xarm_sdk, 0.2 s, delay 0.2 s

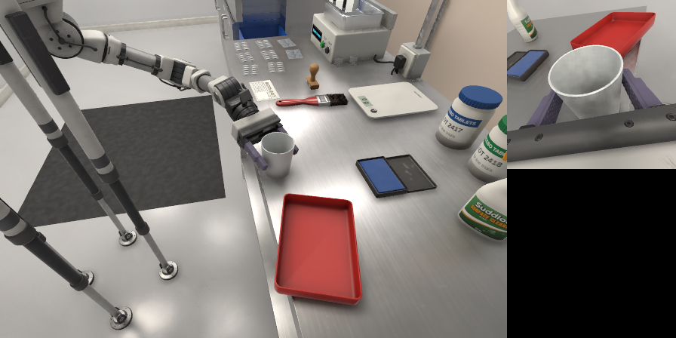R 304 -682 46, -33 -89 -30, -94 35 1, 80. Camera -103 -910 481, 56 42 -71, 57 -82 -3
arm.set_servo_cartesian([304.2, -681.9, 46.4, 178.7, -72.7, -109.0])
arm.set_gripper_position(618)

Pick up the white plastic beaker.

arm.set_servo_cartesian([304.5, -683.1, 46.1, 178.8, -72.8, -109.0])
arm.set_gripper_position(595)
